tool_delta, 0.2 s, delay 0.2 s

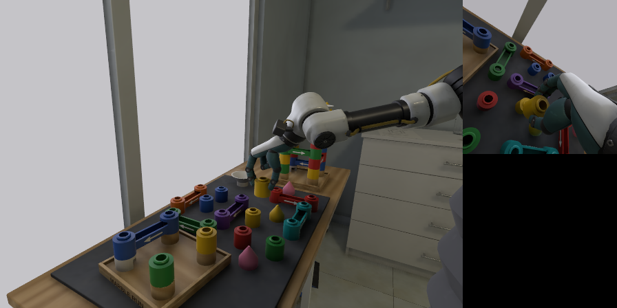R 89 263 664, 0 100 0, -77 0 64, 34, tips 15 23 124, 24 71 125, 6 73 125, -10 43 56, -22 42 51. Base. Camera 410, 1 27 96, 100 -2 0

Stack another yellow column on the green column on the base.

R608502488500500479485t501514497i499494499m500493498r500500500l500500500 B500500500
